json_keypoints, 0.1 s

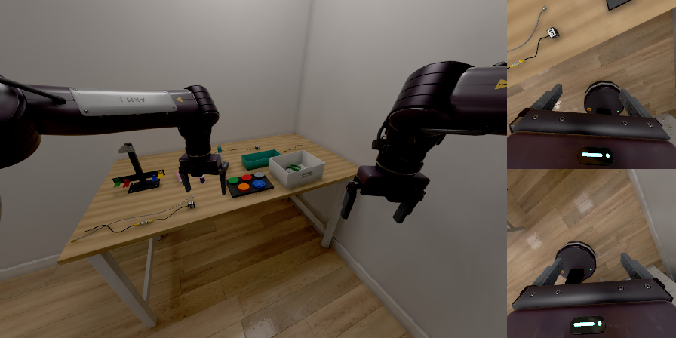R 459 -238 235, 0 0 -100, 0 -100 0, 110. L 561 211 194, 0 0 -100, 0 -100 0, 110. Base. Camera 143 10 534, 85 9 -52, 11 -99 0
{"right": {"points": [459.0, -237.5, 354.6, 458.8, -172.6, 234.6, 458.7, -302.6, 234.7]}, "left": {"points": [561.3, 211.2, 313.5, 561.2, 146.3, 193.5, 561.2, 276.3, 193.5]}, "base": [0.0, 0.0, 0.000]}

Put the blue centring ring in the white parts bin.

{"right": {"points": [459.7, -237.4, 354.3, 459.6, -172.4, 234.3, 459.5, -302.4, 234.3]}, "left": {"points": [562.0, 211.3, 312.9, 562.0, 146.4, 192.9, 562.0, 276.4, 193.0]}, "base": [41.2, -22.7, 0.000]}
